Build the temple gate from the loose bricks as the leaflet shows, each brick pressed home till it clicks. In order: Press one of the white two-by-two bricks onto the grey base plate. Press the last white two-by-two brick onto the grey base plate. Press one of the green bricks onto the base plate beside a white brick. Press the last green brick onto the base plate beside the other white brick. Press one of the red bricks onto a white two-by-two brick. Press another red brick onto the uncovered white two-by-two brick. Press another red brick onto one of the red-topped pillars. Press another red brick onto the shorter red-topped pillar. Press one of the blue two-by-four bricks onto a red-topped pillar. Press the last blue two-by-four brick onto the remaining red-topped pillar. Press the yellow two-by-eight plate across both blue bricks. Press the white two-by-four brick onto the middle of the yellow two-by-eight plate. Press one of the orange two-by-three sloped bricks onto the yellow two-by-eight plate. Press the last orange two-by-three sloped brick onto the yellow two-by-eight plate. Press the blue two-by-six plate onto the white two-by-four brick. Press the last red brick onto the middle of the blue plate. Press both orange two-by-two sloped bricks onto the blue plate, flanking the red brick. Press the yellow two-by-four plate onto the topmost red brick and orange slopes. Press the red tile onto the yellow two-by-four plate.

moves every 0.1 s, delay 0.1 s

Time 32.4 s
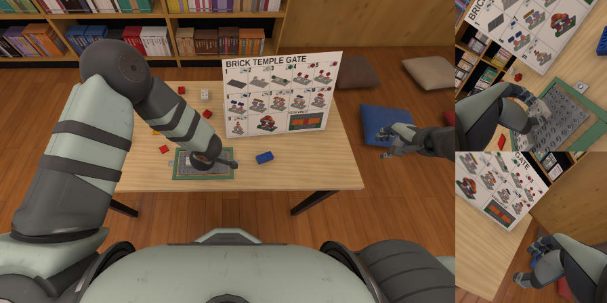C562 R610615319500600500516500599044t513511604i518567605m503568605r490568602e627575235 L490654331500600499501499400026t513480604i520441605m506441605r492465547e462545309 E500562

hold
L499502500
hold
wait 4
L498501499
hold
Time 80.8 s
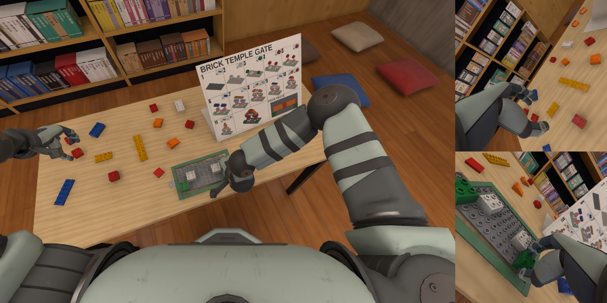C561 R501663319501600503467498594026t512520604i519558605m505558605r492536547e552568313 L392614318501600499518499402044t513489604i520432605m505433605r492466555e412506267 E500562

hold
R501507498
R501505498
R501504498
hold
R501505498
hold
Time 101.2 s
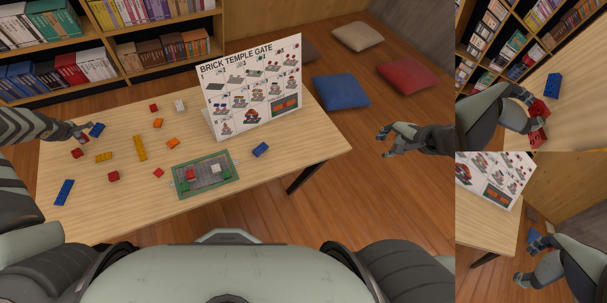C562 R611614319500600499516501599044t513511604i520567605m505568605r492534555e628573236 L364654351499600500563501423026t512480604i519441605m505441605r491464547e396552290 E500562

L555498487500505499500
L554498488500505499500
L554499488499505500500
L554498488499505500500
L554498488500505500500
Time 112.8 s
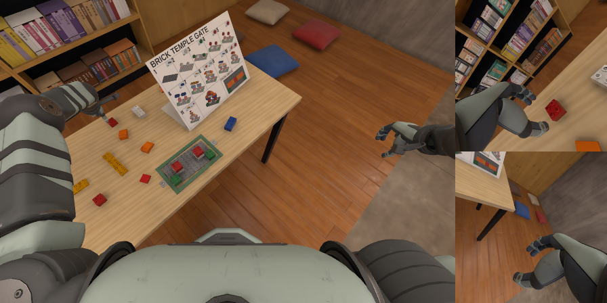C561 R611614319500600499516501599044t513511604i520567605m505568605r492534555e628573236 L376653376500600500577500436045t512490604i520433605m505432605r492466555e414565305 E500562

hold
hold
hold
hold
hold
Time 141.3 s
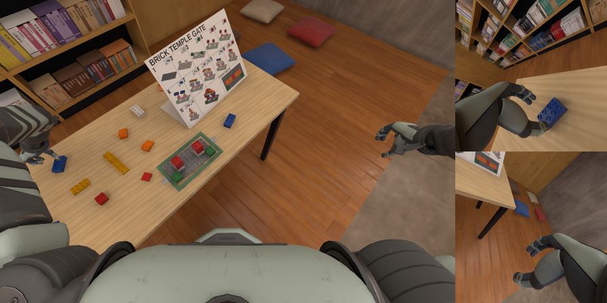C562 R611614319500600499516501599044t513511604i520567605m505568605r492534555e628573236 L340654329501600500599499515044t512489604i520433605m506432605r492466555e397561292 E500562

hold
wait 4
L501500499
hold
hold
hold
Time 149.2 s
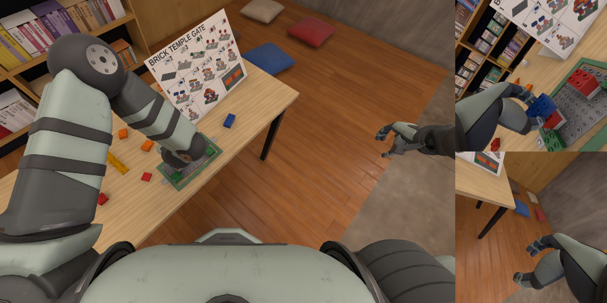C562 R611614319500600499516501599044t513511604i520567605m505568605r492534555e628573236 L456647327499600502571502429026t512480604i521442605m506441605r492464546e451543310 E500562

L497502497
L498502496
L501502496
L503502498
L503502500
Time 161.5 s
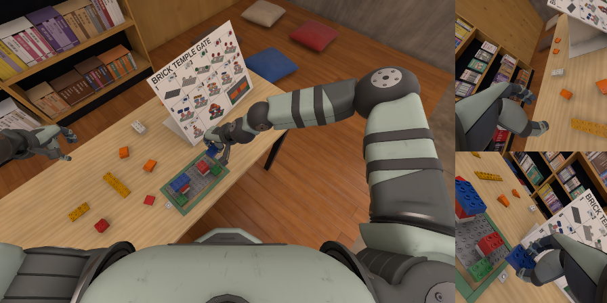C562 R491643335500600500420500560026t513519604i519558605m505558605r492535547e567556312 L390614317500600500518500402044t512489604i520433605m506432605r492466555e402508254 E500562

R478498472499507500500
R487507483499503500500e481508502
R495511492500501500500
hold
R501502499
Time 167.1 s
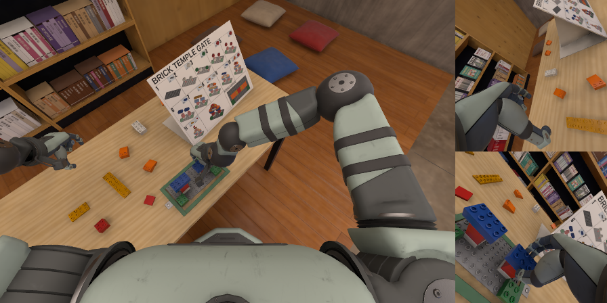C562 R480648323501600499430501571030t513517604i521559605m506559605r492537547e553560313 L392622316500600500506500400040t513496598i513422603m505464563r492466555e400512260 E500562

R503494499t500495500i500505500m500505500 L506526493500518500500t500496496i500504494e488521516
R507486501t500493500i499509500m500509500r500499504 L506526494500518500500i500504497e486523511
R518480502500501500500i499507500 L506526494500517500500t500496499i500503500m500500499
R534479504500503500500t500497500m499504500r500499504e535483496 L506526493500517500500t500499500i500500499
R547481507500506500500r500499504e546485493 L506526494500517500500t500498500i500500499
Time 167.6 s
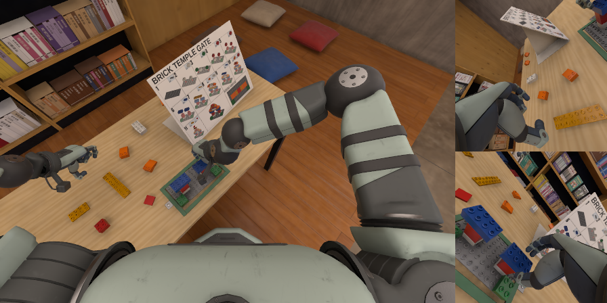C562 R484643323502600499430502571043t513511604i520567605m506567605r492536549e557556313 L395636313500600500473500404028t513489590i513432592m505464563r492466555e393524268 E500562

R552485508500509500500t500501500r500499504 L507526494500517500500t501494499i501505498m500500498r500500498e486525502
R554488507500512500500r500499504 L506526494500517499500t500501500i500501500m500500501r500500501e487526501
R554489507500512500500 L505526494500517499500m500500501r500500501e490526503
R554490507500512500500 L505525495500513500500r500500501
R555490507500513500500 L504522497500507500500i500499500
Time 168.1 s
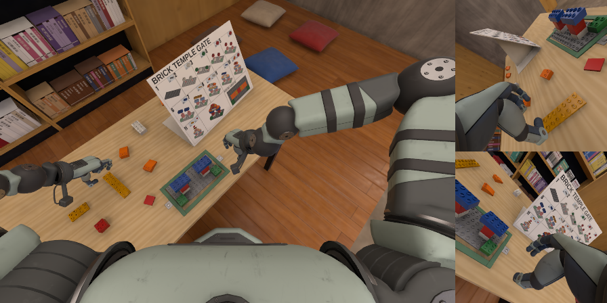C562 R510634327501600499443501582044t513511604i520567605m505568605r492534555e582549306 L398650310500600500444500417026t513487590i513434592m505464562r492466556e387538270 E500562

R555490506500513500500 L502515498
R555490504500512499500 L501507498
R555491502500512499500
R555491500500513500500e539503462
R555490498500513500500e537506458
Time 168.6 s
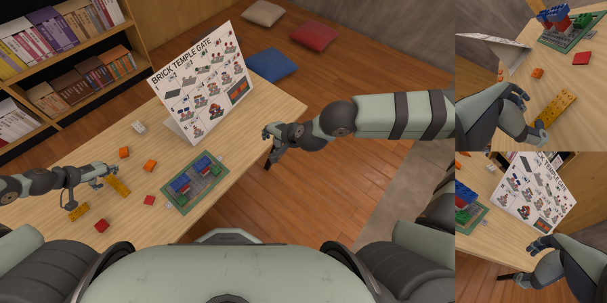C562 R536629329501600499462501592044t513511604i520567605m505568605r492534555e605546290 L399656310500600500439500421028t513489591i513433592m505464562r492466556e385544271 E500562

R555490496500512499500e534509455
R554490494500512499500
R554490492500513500500
R554490491500513500500
R554490489500513499500
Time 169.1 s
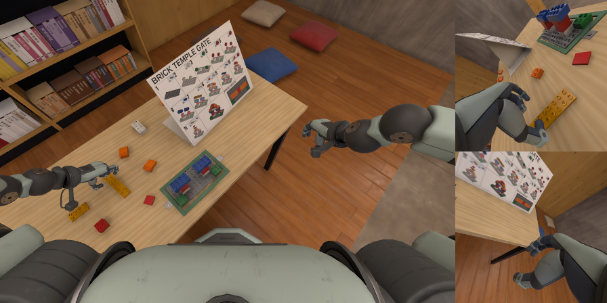C562 R568623327500600499487501599044t513511604i520567605m505568605r492534555e623552265 L399656310500600500439500421028t513489591i513433592m505464562r492466556e384544271 E500562

R554490488500513499500
R553490489500512499500
R552490489500511499500
R551490489500511499500
R544492490500508500500
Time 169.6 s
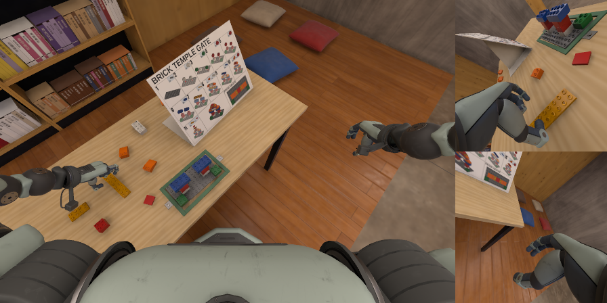C562 R596617322500600500509500600044t513511604i520567605m505568605r492534555e629567242 L398656310500600500439500421028t513489591i513433592m505464562r492466556e384544271 E500562

R533494493500504500500e499510484
R520497496
hold
hold
hold
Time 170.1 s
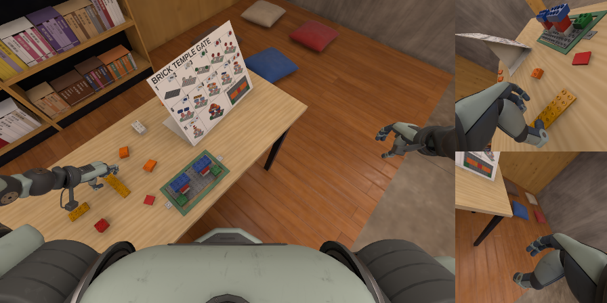C562 R611614319499600500517500599044t513511604i520567605m505568605r492534555e628573235 L398656310500600500439500421028t513489591i513433592m505464562r492466556e384544271 E500562

R500501499
hold
hold
L500501500
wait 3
L500509499
L501518498501501501500
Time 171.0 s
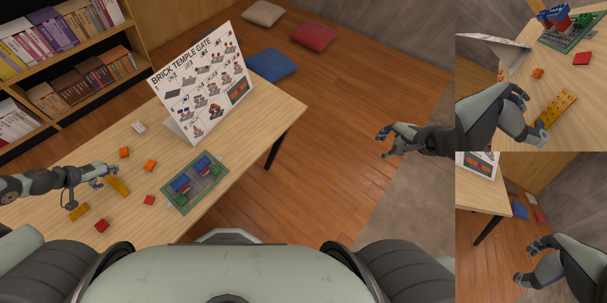C562 R611614319500600500517500599044t513511604i520567605m505568605r492534555e628573235 L399656310500600500439500421028t513489591i513433592m505464562r492466556e384544271 E500562

L500525498
L500527499
L500522499
L500515499
L500507500
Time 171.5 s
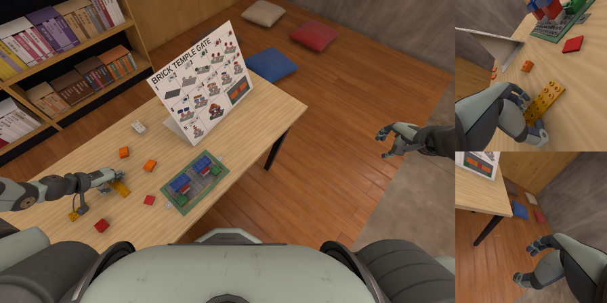C562 R611614319500600500517500599044t513511604i520567605m505568605r492534555e628573235 L399668309500600500438500421028t513489591i513433592m505464562r492466556e382555271 E500562

hold
L500501499
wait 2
Lt500496500i500504500
Lt501495500i501505500
Li501505500
Li501505500
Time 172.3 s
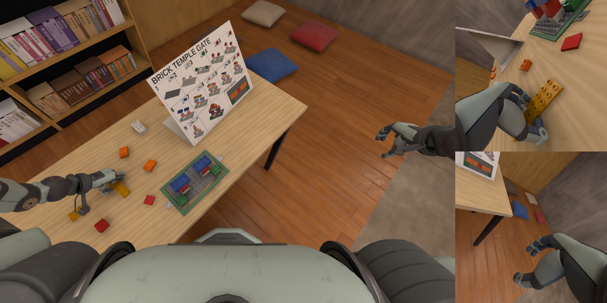C562 R611614319500600500517500599044t513511604i520567605m505568605r492534555e628573235 L399669309500600501438500421023t513485591i514436592m505464562r492466556e382556271 E500562

Lt500498500i500505500
Li500505500
Lt500498500i500505500
L500501500t500501500i500501500
Lt500498499i501503499m500500499r500500499
L500502499t500496499i501504498m500500497r500500497
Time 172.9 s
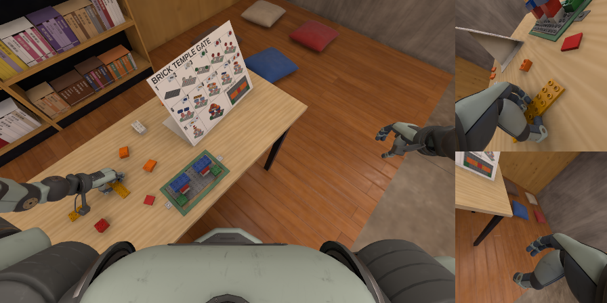C562 R611614319500600500517500599044t513511604i520567605m505568605r492534555e628573235 L399669309500600501438500421018t514484591i514442592m505464562r492466556e382556271 E500562

hold
L500502500t500494499i500506498m500500497
Li501506498m500500497r500500498
Lr500500498
Lm500500497r500500498
hold
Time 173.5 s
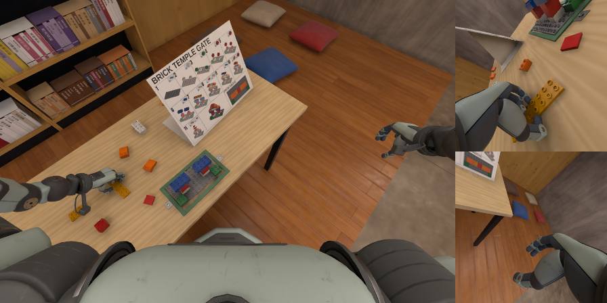C561 R611614319500600500517500599044t513511604i520567605m505568605r492534555e628573235 L399669310500600501438500421016t514482591i515442591m505464557r492466551e382557272 E500562

Lt500495498m500500497r500500498
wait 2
Lm500499498r500499498
hold
L500501499
hold
Lr500499499
L500499500
L500497500
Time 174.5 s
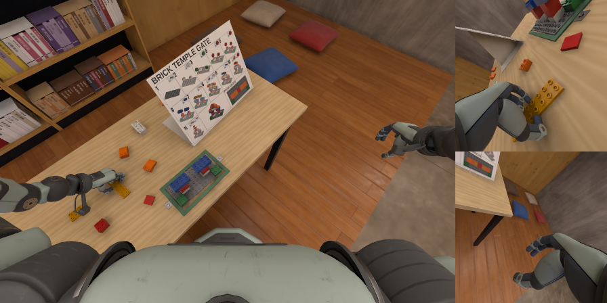C562 R611614319500600500517500599044t513511604i520567605m505568605r492534555e628573235 L399669309500600501438500421017t514481591i515442592m505463553r492465547e382557271 E500562

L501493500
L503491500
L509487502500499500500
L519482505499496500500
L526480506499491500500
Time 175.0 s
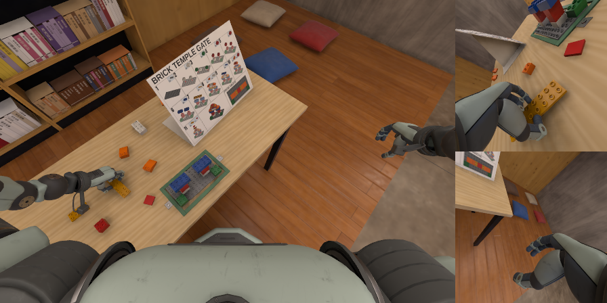C562 R611614319500600500517500599044t513511604i520567605m505568605r492534555e628573235 L400665310500600501439500421017t514481591i515442592m505463553r492464547e383552272 E500562

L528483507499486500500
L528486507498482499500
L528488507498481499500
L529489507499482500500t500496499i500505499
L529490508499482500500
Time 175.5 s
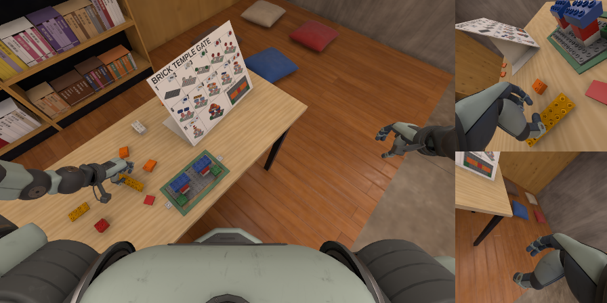C562 R611614319500600500517500599044t513511604i520567605m505568605r492534555e628573235 L415656314501600498462498408010t514478589i515448590m505463553r492464547e387543275 E500562

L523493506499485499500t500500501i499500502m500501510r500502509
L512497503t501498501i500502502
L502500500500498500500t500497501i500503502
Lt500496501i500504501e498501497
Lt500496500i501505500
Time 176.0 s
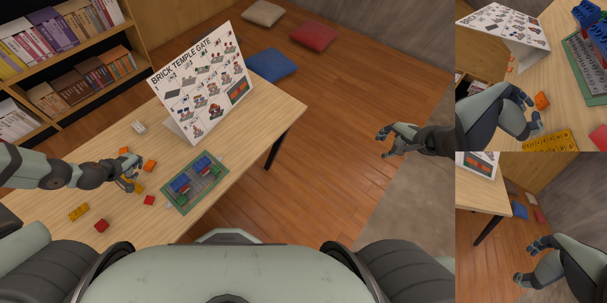C562 R611614319500600500517500599044t513511604i520567605m505568605r492534555e628573235 L424652316502600497481497402005t515474590i515451592m505464562r492466555e391541280 E500562

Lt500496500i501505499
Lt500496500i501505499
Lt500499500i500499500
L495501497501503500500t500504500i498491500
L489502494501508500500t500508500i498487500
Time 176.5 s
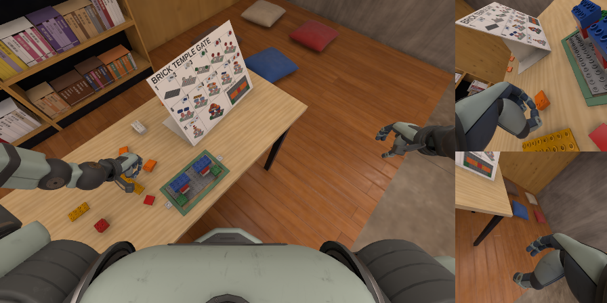C562 R611614319500600500517500599044t513511604i520567605m505568605r492534555e628573235 L424652316502600497481497402000t514469591i516457591m505464562r492466556e391541279 E500562

L484502493501512500500t500511501i498487500
L481503492502515501500t499511500i498488500
L481504491502516501500t499511500i499489500
L482504491502516500500t499510501i499491500
L484506493501512500500t498506500
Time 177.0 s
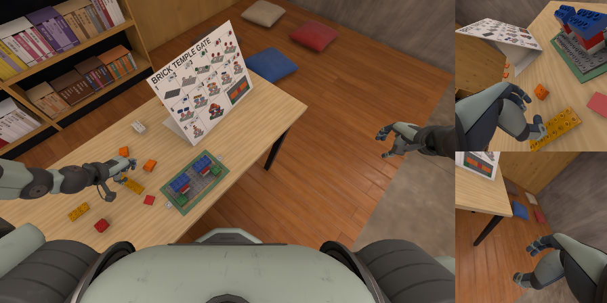C562 R611614319500600500517500599044t513511604i520567605m505568605r492534555e628573235 L417653313500600499463499407017t514481591i514440592m505464562r492466556e387541273 E500562

L487509494500507500500
L492508496t499501499
Lt501500500
L500501499
Lt501500500
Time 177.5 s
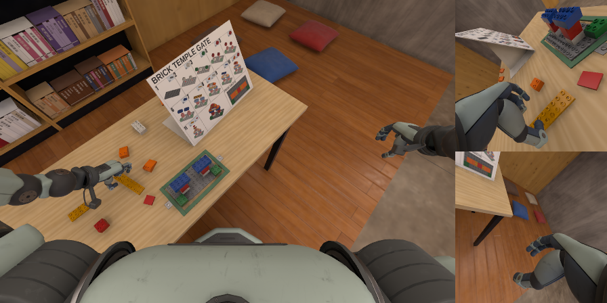C562 R611614319500600500517500599044t513511604i520567605m505568605r492534555e628573235 L410656311500600500449500414028t512489591i513433591m505464562r492466556e385543272 E500562

hold
hold
L499510500501500500500
L499519500
L498525499
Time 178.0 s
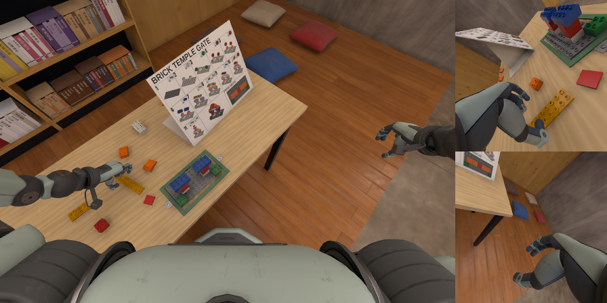C562 R611614319500600500517500599044t513511604i520567605m505568605r492534555e628573235 L410658311500600500449500414028t513489591i513433591m505464562r492466556e384545272 E500562

L499526499
L499522499
L500515499
L500508500
hold
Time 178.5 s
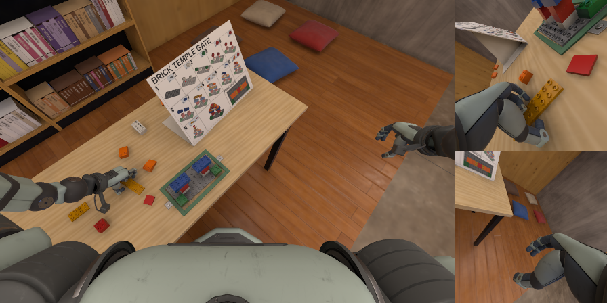C562 R611614319500600500517500599044t513511604i520567605m505568605r492534555e628573235 L410669310500600500449501414028t513489591i513433591m505464562r492466556e383556273 E500562

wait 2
Lt499500500
Li500499500
Lt499501500
hold
Lt501498500i500501500
Lt501495500i500505500
L500502499
Lt501496500i501505500
Li500505500
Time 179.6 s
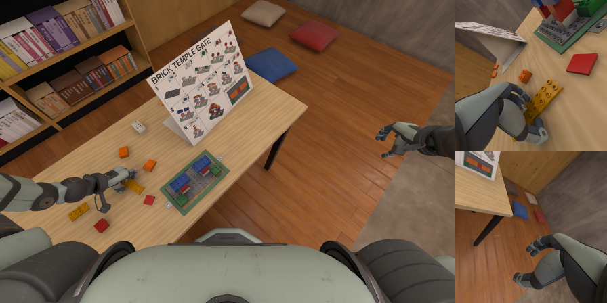C562 R611614319500600500517500599044t513511604i520567605m505568605r492534555e628573235 L410669311500600501449501414023t513485591i513436591m505464562r492466556e383557273 E500562

hold
L500502499t500499500i500505501
Lt500498500i500504501
Lt500497500i500505501
Lt500500499i500501499
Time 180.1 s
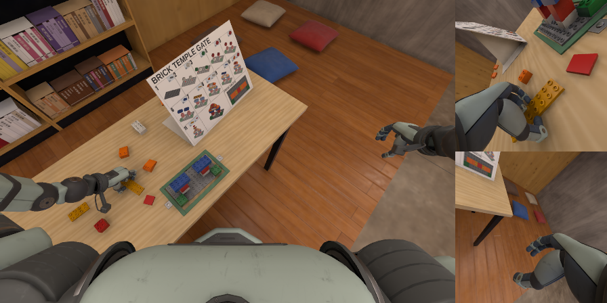C562 R611614319500600500517500599044t513511604i520567605m505568605r492534555e628573235 L410669311500600501449501414018t514483591i514441592m505464562r492466556e383557273 E500562

Lt500497499i501503498m500500498r500500498
Lt500496499i501504498m500500497
Lt501495499i501506499r500500497
Lm500500497
Lm500500497r500500498
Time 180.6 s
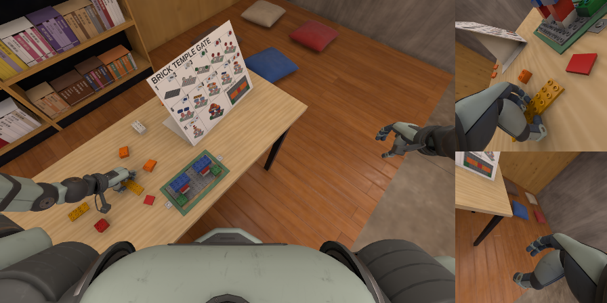C562 R611614319500600500517500599044t513511604i520567605m505568605r492534555e628573235 L410669311500600501449501414017t514482590i514442591m505463560r492466553e383557273 E500562

Lt500496499r500500498
Lm500500497r500500498
hold
Lm500500498r500500498
Lm500500498r500500498
hold
L500501500m500499498r500499498
L500498500
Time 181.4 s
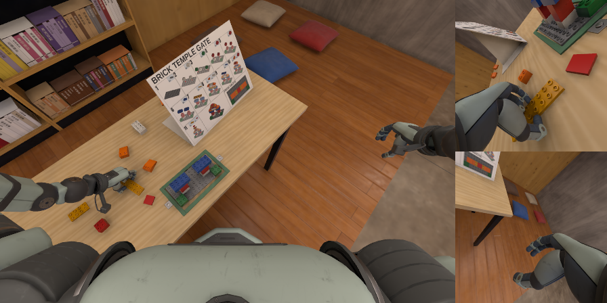C562 R611614319500600500517500599044t513511604i520567605m505568605r492534555e628573235 L410669311500600501449501414016t514482591i514442591m505463554r492466549e383557273 E500562

L500495500
L501492500
L502489500t500496498r499499499
L509482503500497500500
L516476507499493500500
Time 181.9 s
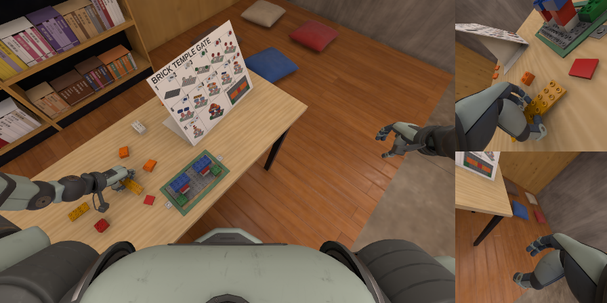C562 R611614319500600500517500599044t513511604i520567605m505568605r492534555e628573235 L410665311500600501449501414017t514482591i514442592m505462553r492465547e383553272 E500562

L521477509499488500500
L524482510499484500500
L526486510498482499500
L526488510498482499500
L526489510499481499500
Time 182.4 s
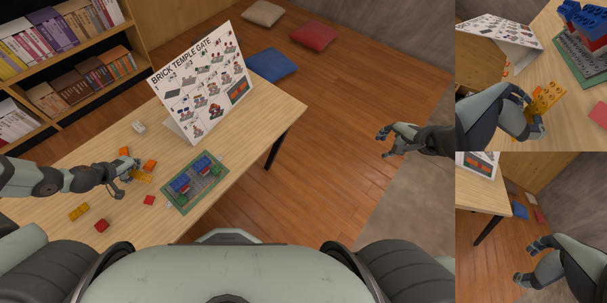C562 R611614319500600500517500599044t513511604i520567605m505568605r492534555e628573235 L422655316501600498471499404017t514481591i514442592m505462553r491464547e388544276 E500562

L527489509499481499500
L528489508498481499500
L528489506498481499500
L529489503499481499500e552483533
L529489501499481498500e561484531
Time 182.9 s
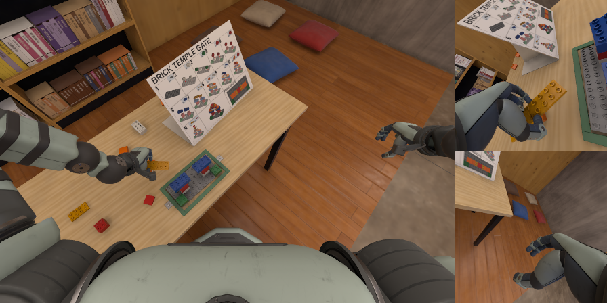C562 R611614319500600500517500599044t513511604i520567605m505568605r492534555e628573235 L435649320504600496501496400017t514481591i514442592m505462553r491464547e404536291 E500562

L528489499499481498500
L528489497499481498500
L527489494500480499500
L526489493500480499500
L527490491500480498500
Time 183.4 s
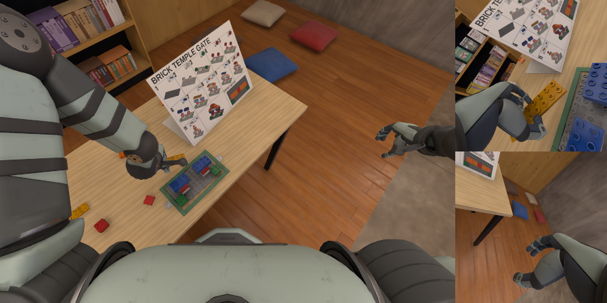C562 R611614319500600500517500599044t513511604i520567605m505568605r492534555e628573235 L452642319509600496538493408017t514481591i514442592m505462553r491464547e440529303 E500562

L527492490500480498500
L529496490500482498500
L529502491500484498500
L519510493500490499500e518514503
L508515496500496499500e501521511
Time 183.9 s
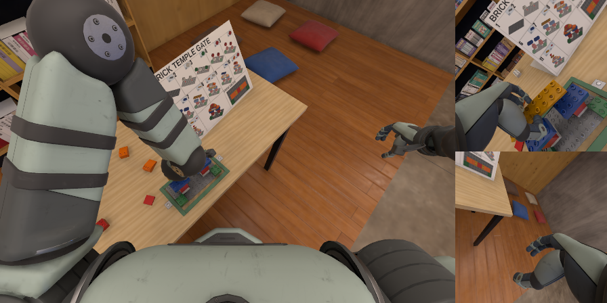C562 R611614319500600500517500599044t513511604i520567605m505568605r492534555e628573235 L468639314512599499566491425017t514481591i514442592m505462553r491464547e465527301 E500562

L502512499e497515509
Le499506503
hold
hold
L499501499500499500500
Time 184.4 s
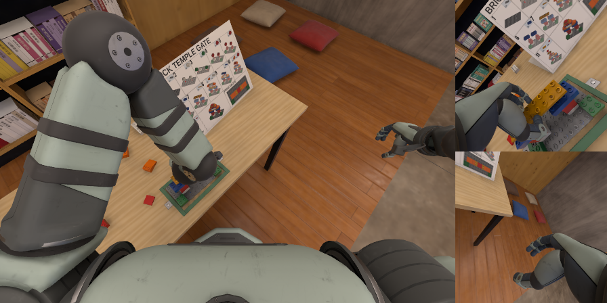C562 R611614319500600500517500599044t513511604i520567605m505568605r492534555e628573235 L470643313513599500569491428017t514481591i514442592m505462553r491464547e466533304 E500562

hold
L499501499500500500500
hold
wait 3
L498500499
hold
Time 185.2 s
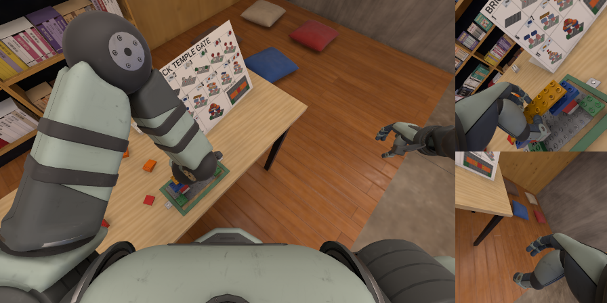C562 R611614319500600500517500599044t513511604i520567605m505568605r492534555e628573235 L470643313513599500569491428017t514481591i514442592m505462553r491464547e466533304 E500562

hold
hold
L500508498500499500500
L501513497500498499500
L501511499
L501507501
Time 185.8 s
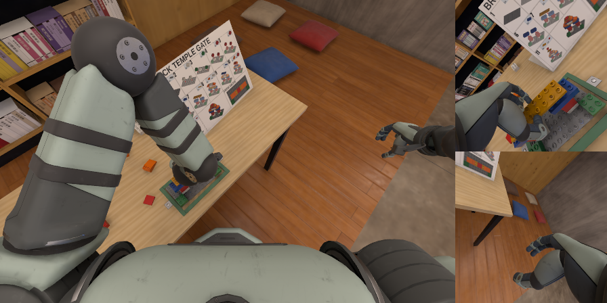C562 R611614319500600500517500599044t513511604i520567605m505568605r492534555e628573235 L470646313513599500570490429017t514481591i514442592m505462553r491464547e467535304 E500562

L498504501
L496502499
L496501497
L498501495
L501501496
